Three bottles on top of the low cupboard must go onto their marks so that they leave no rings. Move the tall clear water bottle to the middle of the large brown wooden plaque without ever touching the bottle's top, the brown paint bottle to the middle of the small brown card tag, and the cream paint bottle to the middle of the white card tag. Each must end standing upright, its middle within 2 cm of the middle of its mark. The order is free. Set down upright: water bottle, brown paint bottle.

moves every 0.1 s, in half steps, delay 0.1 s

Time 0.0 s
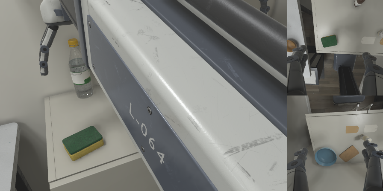C534 R569546410501600499407500462126t500425646i512574647m488574647e576492387 L458553368500600500593500537126t500575645i512426647m488426647e470499346

R501498499 L501498499
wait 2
R511496502 L506508514506498503500t500492500i500509500m500509500
R524496506 L512522532513496506500t500488500i500512500m500512500
R548498516 L521538548522494509500t500489500i500512500m500512500
R566498525 L526548561528492511500t500491499i500511499m500511499
R587498532 L529552572529490513500t500493500i500511500m500511500
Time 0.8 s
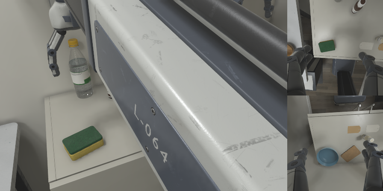C534 R573546412500600499407500462126t500425646i512574647m488574647e580492389 L460558374496600508592500540110t500565646i512437647m488437647e474503347

R597496536 L530554578529488513500t500494500i500511500m500511500
R588496533 L527550584525490511500t500494500i500512500m500512500
R569496525 L526544588516492509500t500493500i500512500m500512500
R537498512 L523542591509494505500t500492500i500505500m500505500
R514498502 L522542587506496503500t500492500i500505500m500505500
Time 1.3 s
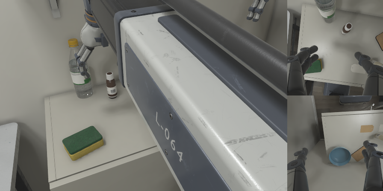C534 R595546421500600499408499462126t500425646i512574647m488574647e597492397 L467571396485595527588500547084t500555646i512454647m488454647e485517355

L515540567t500491500
R500496497 L507536546t500501500
L503528524501500501500t500493499i500509499m500509499
L499516510t500497500i500501500m500501500
L499506501i500499500m500499500
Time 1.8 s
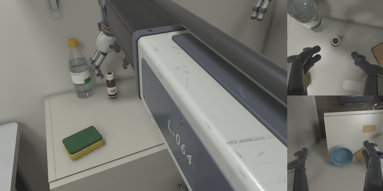C534 R596546422500600499407500462126t500425646i512574647m488574647e599492398 L470582412483594529587500549071t500547646i512459646m488459646e488525370

Lt500499500
hold
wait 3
R501496496 L500496497
R501494496 L501494496
hold
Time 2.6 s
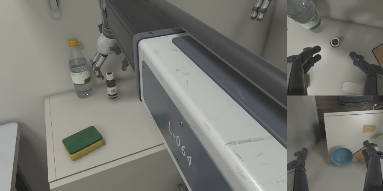C534 R596546421500600499407500462126t500425646i512574647m488574647e599492397 L470583412483594530587500549067t500543645i512459646m488459646e488527370

hold
L500496497
hold
L497506500t500495500i500505500m500505500
L493526507
L489546515t500495500i500505500m500505500
L488556519t500495500i500505500m500505500
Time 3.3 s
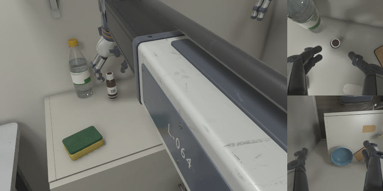C534 R597546421500600499407500462126t500425646i512574647m488574647e599491397 L469586413483594530587500549060t500539645i512462647m488462647e487528371

L488558519t500495500i500505500m500505500
R500496497 L489548515t500495500i500505500m500505500
L493536510t500495500i500505500m500505500
L497524506t500495500i500505500m500505500
L497514503t500495500i500505500m500505500
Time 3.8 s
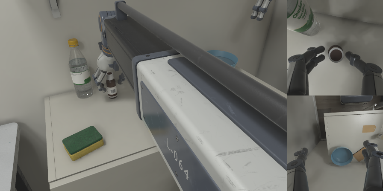C534 R596546421500600499407500462126t500425646i512574647m488574647e599491397 L467600418483594529587500549047t500533645i512468647m488468647e485540375

Lt500495500i500505500m500505500
Lt500495500i500505500m500505500
Lt500495500i500505500m500505500
Lt500495500i500505500m500505500
Lt500495500i500505500m500505500
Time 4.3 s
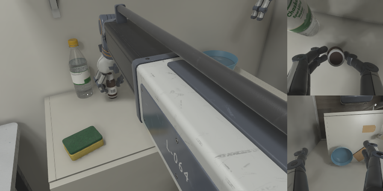C534 R596546421500600499407500462126t500425646i512574647m488574647e599491397 L466601418483594530587500549033t500526646i512475647m488475647e484542376

Lt500495500i500505500m500505500
Lt500500499i500501500m500505500
Lt500501500m500505500
Lt500497499i500503499m500501499
Lt500491498i500505499m500502499
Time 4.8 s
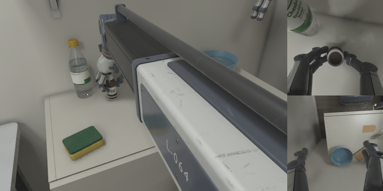C534 R596546421500600499407500462126t500425646i512574647m488574647e599491397 L466601418483594530587500549028t500525646i512477647m488481647e484542376

Lt500489497i500507498m500503498
Lm500505498
L501494499
L501488499i500508498
L507478498m500505499
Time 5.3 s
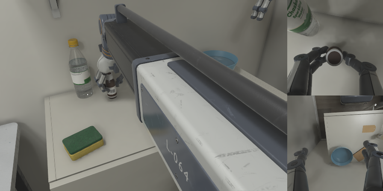C534 R596546421500600499407500462126t500425646i512574647m488574647e599491397 L466601418483594529587500549026t500522645i512477647m488481646e484542376

L517468496
L537458495
L560452492t500491497i500509497
L583450491t500490497i500510497m500505499
L596456492t500489497i500511497
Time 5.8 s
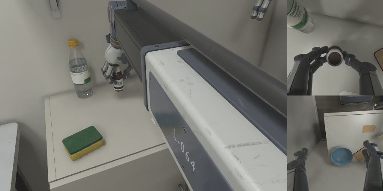C534 R596546421500600499407500462126t500425646i512574647m488574647e599491397 L476592417483594530587500549025t500521645i512477647m488482646e491535375

L602462495m500506498
L602466497
L602468497
L602468497
L603472496
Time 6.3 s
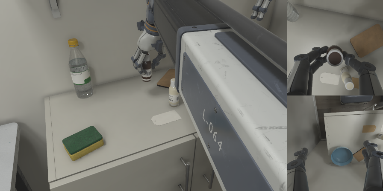C534 R596546421500600499407500462126t500425646i512574647m488574647e599491397 L502583417483594530587500549024t500521645i512477647m488482646e513527373

L603478493
L603484487
L597492479
L587508466
L575526452
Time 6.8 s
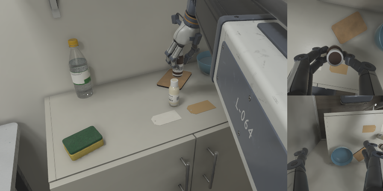C534 R597546421500600499407500462126t500425646i512574647m488574647e599491397 L528580414483594530587500549024t500521645i512478647m488482646e535524371

L562542440
L549556434
L535560440
L519554455
L508542473
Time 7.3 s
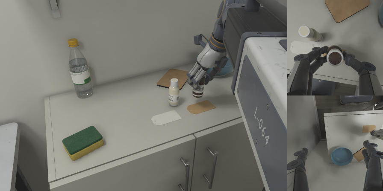C534 R597546421500600499407500462126t500425646i512574647m488574647e599491397 L542593399483594530587500549024t500521645i512478647m488482646e547534357

L504528487
L503514494
hold
L500498497
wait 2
L499498499
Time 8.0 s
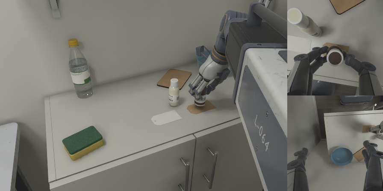C534 R597546421500600499407500462126t500425646i512574647m488574647e599491397 L542599397483594529587500549024t500521645i512478647m488482646e548540354

L499502499
L500506497
L500508497
L500508497
L499508499
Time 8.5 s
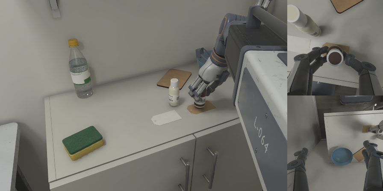C534 R597546421500600499407500462126t500425646i512574647m488574647e599491397 L542600397483594530587500549024t500521645i512478647m488482646e548541354

L500496497
hold
Li500511496m500504499
hold
hold
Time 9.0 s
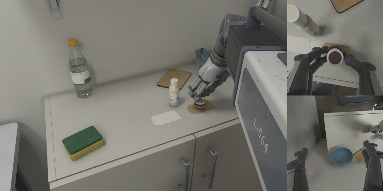C534 R597546421500600499407500462126t500425646i512574647m488574647e599491397 L542600397483594530587500549024t500521645i512478647m488482646e548541354

hold
Lt500494498i500507498m500503499
L501498496t500499500i500501500m500501500
Lt500501500i500499500m500499500
Lt500502500i500497500m500497500
Lt500503500i500496500m500496500
Lt500507500i500494500m500492500
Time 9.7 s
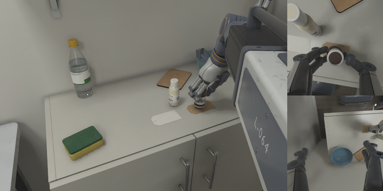C534 R597546421500600499407500462126t500425646i512574647m488574647e599491397 L542600397483594530587500549027t500523646i512476647m488481646e548541353

Lt500511500i500490500m500488501
Lt500509500i500494500
hold
Lm500496500
L500494497t500503500i500497500m500495500
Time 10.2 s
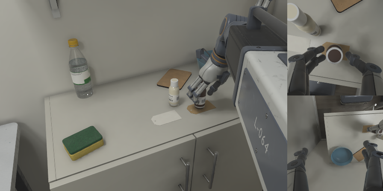C534 R597546421500600499407500462126t500425646i512574647m488574647e599491397 L542601397483594529587500549048t500533646i512467647m488469647e548541353

L501486496t500509500i500491500m500490500
L504476493500498500500
L506456487
L505438486500496500500
L498432487501494499500
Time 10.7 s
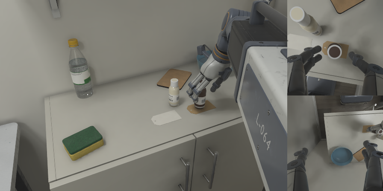C534 R597546421500600499407500462126t500425646i512574647m488574647e599491397 L543596395483594529587500550065t500542646i512459647m488460647e549537352

L488436495501494499500
L470446503500494500500
L455458508500492500500
L435476506500490500500
L425490505501490501500
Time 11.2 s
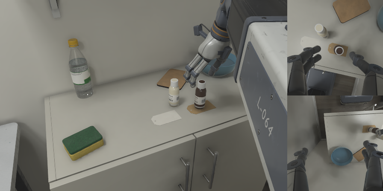C534 R597546421500600499407500462126t500425646i512574647m488574647e599491397 L538582395482594529584499555067t500543646i512459647m488459647e545526352

L437502505501490501500
L459510504
L482510502499496501500
L492508500
L497504500
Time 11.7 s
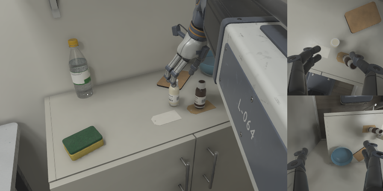C534 R597546421500600499407500462126t500425646i512574647m488574647e599491397 L525582397480594528580500560067t500543646i512459647m488459647e536526354

hold
hold
hold
L496518504t500495500i500505500m500505500
L491540510
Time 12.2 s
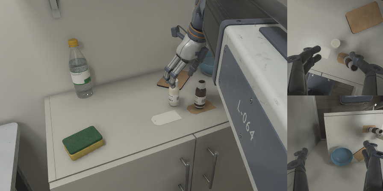C534 R596546421500600499407500462126t500425646i512574647m488574647e599491397 L524583397479594527580500560067t500543646i512459647m488459647e536527355

L487556515
L487558518t500495500i500505500m500505500
L489552515t500495500i500505500m500505500
L491542510t500495500i500505500m500505500
L492528506t500495500i500505500m500505500
